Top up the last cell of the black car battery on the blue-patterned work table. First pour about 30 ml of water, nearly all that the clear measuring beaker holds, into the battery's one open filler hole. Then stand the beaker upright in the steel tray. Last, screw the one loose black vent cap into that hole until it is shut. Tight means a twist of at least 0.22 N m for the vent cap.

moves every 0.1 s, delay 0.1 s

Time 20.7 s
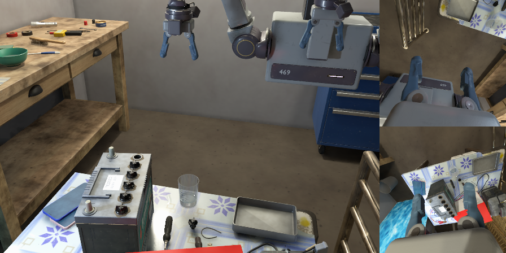C529 R494572476500600500597500476072e524518527 L583561461501600500403501523072e635521488

hold
B503496500
B512487500
B523475500
B530466500
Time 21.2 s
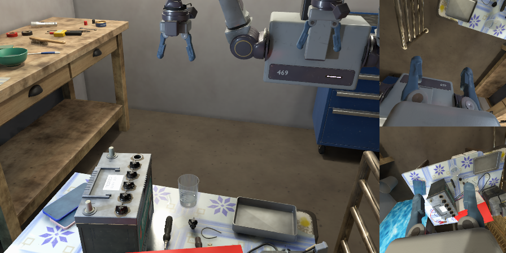C529 R490572474500600500597500477072e521518525 L579561459501600500403501523072e632521487

B532464500
B528468500
B520478500
B509490500
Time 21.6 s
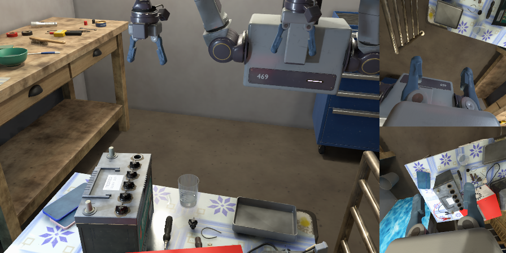C529 R472571464500600500597500477072e504518516 L561560450500600499403501523072e615521477

hold
hold
hold
hold
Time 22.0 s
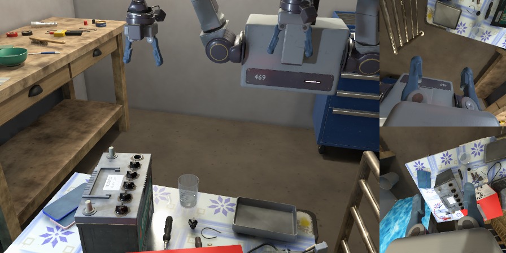C529 R471572463500600500597500477072e501518514 L560561449501600500403501523072e612521476

hold
hold
R500498500 L500498500
R500492500e500492500 L500492500e500492500
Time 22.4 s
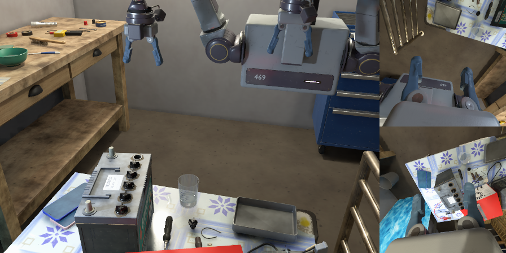C529 R471572463500600500597500477072e501518514 L560561449501600500403501523072e612521476

R500483500e500483500 L500483500e500483500
R500474500e501475499 L500474500e501475499
R500469500e503472498 L500469500e502473498
R500469500e503472498 L500469500e502473498
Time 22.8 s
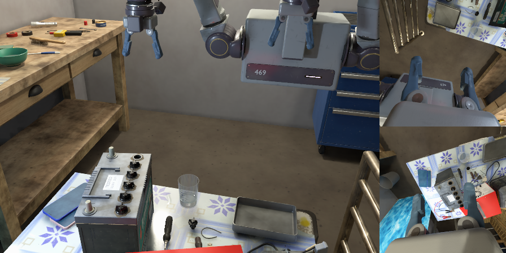C529 R471566463500600500597500477072e501514514 L560555449501600500403501523072e612517476

R500474500e499473500 L500474500e499473500
R500483500e496479502 L500483500e497478502
hold
hold
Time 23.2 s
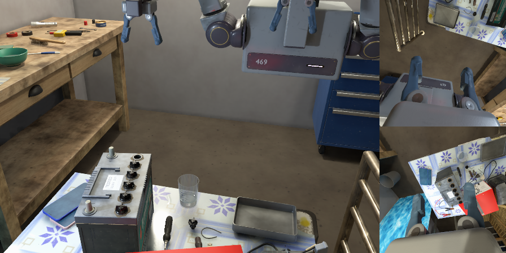C529 R471558463500600500597500476072e501505514 L560547449501600500403501523072e612508475

hold
hold
R501507500501504497500
R503517500502509493500
R506530501504516488500
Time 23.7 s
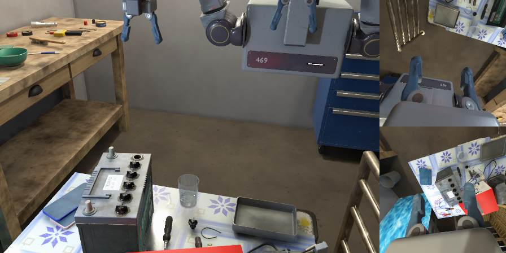C529 R471558463501600500597500476072e501504514 L560547449501600500403501523072e612507476

R508541501505522483500e466519501
R510554502506529477500e454530504
R512564502508535473500e443544508
R514571502509539470500
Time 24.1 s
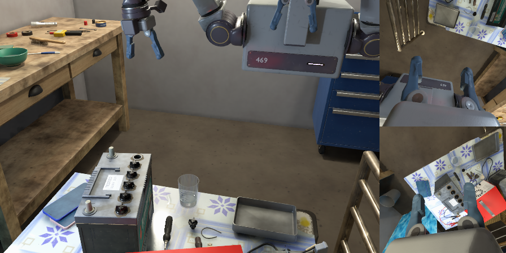C529 R474570464518598503588486455072e491510514 L560546449501600500403501523072e612507476

R515574501509541468500
R514575500509542467500
R514575500509542467500
R513575500509542467500
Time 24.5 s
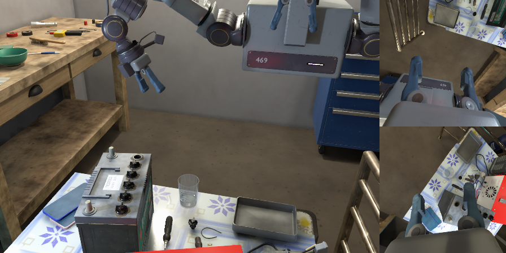C529 R478594464551586498552468421072e471530518 L560546449501600500403501523072e612507476

R513576499509543468500
R512576498509543468500
R510575497509542469500
R508566497508538473500
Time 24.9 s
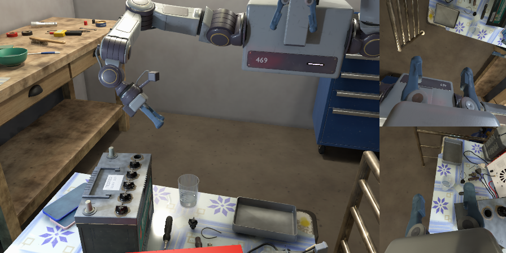C529 R483618463573564477498468405072e462555527 L560546449501600500403501523072e612507476

R505556497506532478500
R504548496505528481500
R505545495504525483500
R508545494504524482500
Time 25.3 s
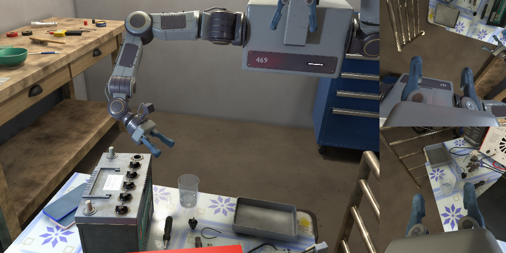C529 R485638461575547454456483412072e462565528 L560546449501600500403501523072e612507476

R510541494503521484500
R510533496502517486500
R507522497501512491500
R504512499
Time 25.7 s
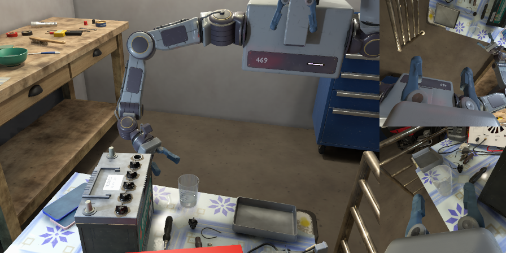C529 R487651459570537439435497424072e464578521 L560546449501600500403501523072e612507476

hold
hold
hold
hold
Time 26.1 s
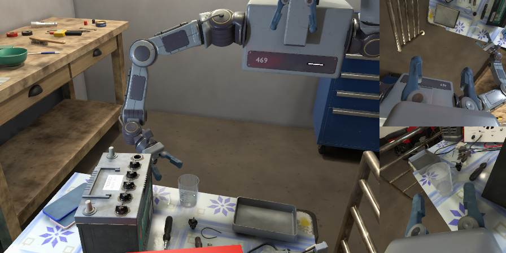C529 R488654459568534435431500428072e465582520 L560546449501600500403501523072e612507476

R509504493
R518507487
R525510481
R528511478
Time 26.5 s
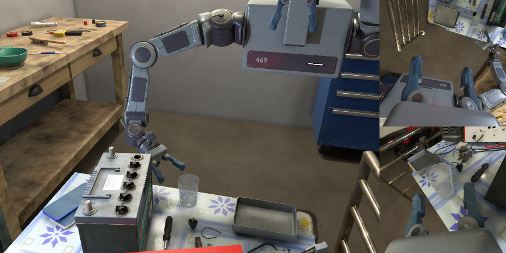C529 R492656457568534435431500428072e465583519 L560546449501600500403501523072e612507476

R527512478
R525511479
R522510482
R518509484500500500500
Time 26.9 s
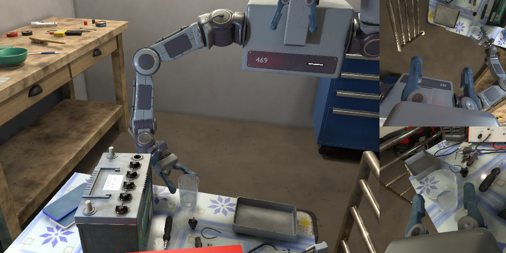C529 R500659449568534435431500428072e468586513 L560546449501600500403501523072e612507476

R512506490
R507503494500500500478
R502501498
hold
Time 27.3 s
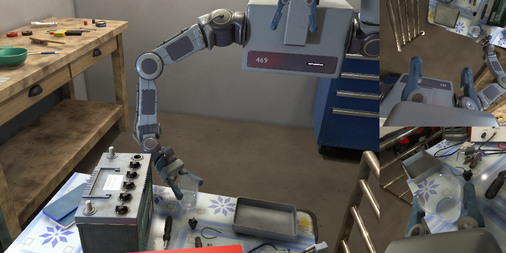C529 R504661446568534435431500427072e469589510 L560546449501600500403501523072e612507476

hold
hold
hold
hold
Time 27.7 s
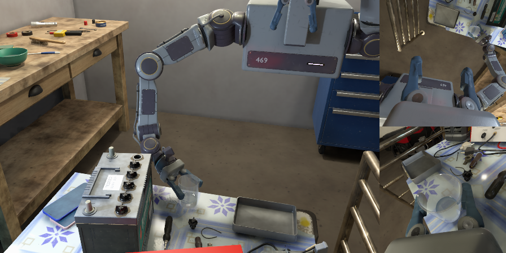C529 R504661446568534435431500428063e470589509 L560546449501600500403501523072e612507476

hold
hold
hold
R498491500501501500500
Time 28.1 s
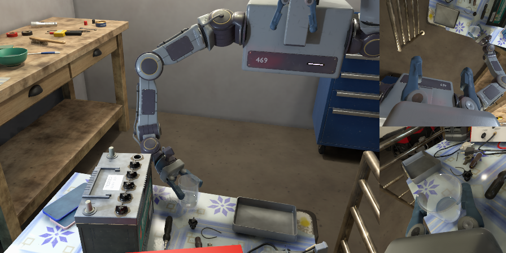C529 R504661446568534435431500428062e470589509 L560546449501600500403501523072e612507476

R495481501502502501500
R490467502504504502500
R483457504506506503500
R473449506509511505500
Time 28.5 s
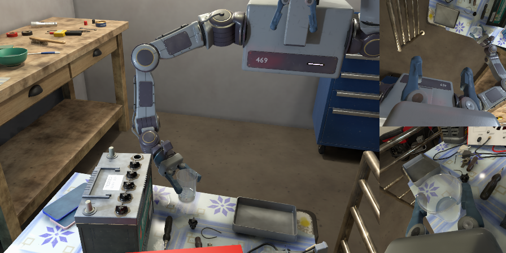C529 R502655446565537434429501430062e467583511 L560546449500600500403501523072e612507476

R463445509512515507500
R454447513515519508500
R449451515517521509500
R446455517519522509500 L500500500
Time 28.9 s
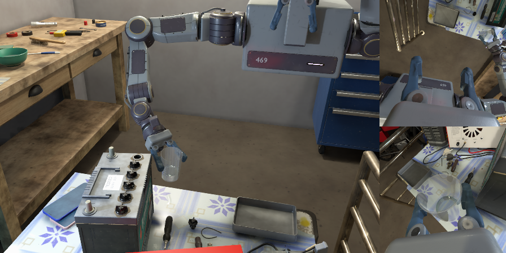C529 R489638449549551429417503444062e462568529 L560546449500600500403500523072e612507476

R444458517520523510500
R446462515521522511500
R452467510523519511500
R464474502524515511500
